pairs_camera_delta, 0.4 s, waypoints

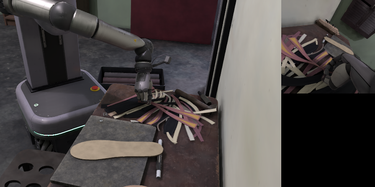R 31 35 1024, 22 87 44, -32 49 -81, 0, tips 15 32 90, 16 43 92, 5 37 54, -9 35 48. Camera 607, 3 -84 -54

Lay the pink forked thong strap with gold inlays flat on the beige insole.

position x=+19 y=-33 z=-30 rotation rx=+1.0 ry=-29.1 rz=+0.8 thumb thumb_x=+0 thumb_y=+3 thumb_z=-1 index index_x=+1 index_y=-4 index_z=-3 middle middle_x=+0 middle_y=+0 middle_z=+0 ring ring_x=+0 ring_y=+0 ring_z=+0
